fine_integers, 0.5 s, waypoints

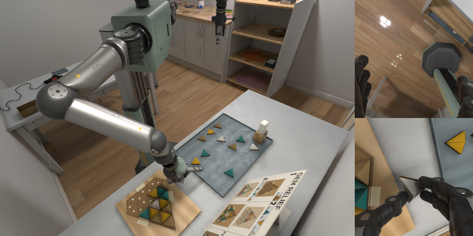R 324 -488 929, 16 20 -97, 69 68 25, 16, tips 0 -17 145, 23 16 147, 0 17 147, -23 90 139. L 366 422 1194, 0 0 -100, 0 -100 0, 126, tips 0 76 145, 23 -74 147, 0 -74 147, -23 -74 147. Base. Camera 465 -870 1653, -24 69 -68, 96 26 -7
32403,-48794,92871,11792,28111,3756,1597,0,-1674,14467,2303,1550,14698,0,1693,14659,-2303,9027,13918,36629,42235,119433,31397,10,-18,12610,0,7574,14486,2303,-7402,14656,0,-7402,14656,-2303,-7402,14656,0,0,0

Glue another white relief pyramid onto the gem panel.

24343,-57222,92871,15375,24978,5310,89,0,-892,14176,2303,888,14455,0,992,14444,-2303,8927,14018,36691,42233,119421,31404,8,4,12610,0,7574,14486,2303,-7402,14656,0,-7402,14656,-2303,-7402,14656,-9,18,5
